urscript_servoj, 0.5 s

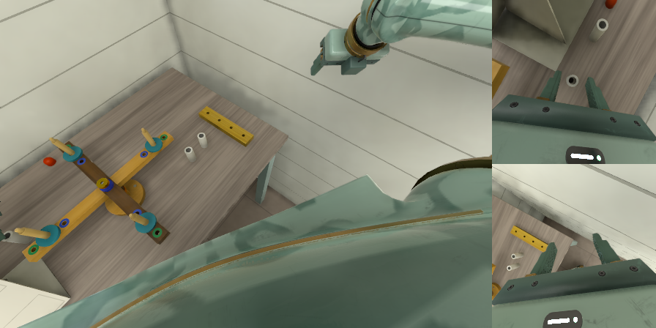R joints 79 83 -76 134 90 -98 -77, 413 -380 317, 47 -17 -86, -35 -94 0, 68. L joints 56 49 -64 55 94 -120 2, 430 543 104, -36 34 -87, 69 72 0, 46. Torso joints 420. Base. Camera 100 -25 638, 43 -18 -89, -39 -92 0
servoj([1.3833, 1.4518, -1.3201, 2.3385, 1.5683, -1.7037, -1.3500]) # right
rq_move(96) # right
servoj([0.9796, 0.8566, -1.1129, 0.9667, 1.6437, -2.0889, 0.0335]) # left
rq_move(147) # left
set_torso([0.420])
set_base([0.000, 0.000, 0.0000])

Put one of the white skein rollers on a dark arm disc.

servoj([0.9815, 0.8043, -1.1138, 0.8546, 1.6089, -2.0491, 0.0160]) # left
set_base([0.000, 0.000, 0.0002])
